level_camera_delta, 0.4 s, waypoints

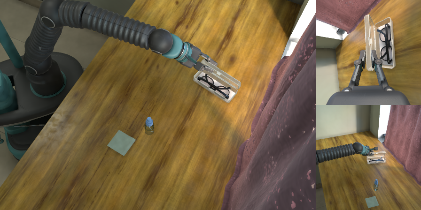R 198 1008 729, 78 63 5, -49 66 -58, 14. Camera 1098, 1 87 49, 100 -1 0

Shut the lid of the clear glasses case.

R500501500502500499516
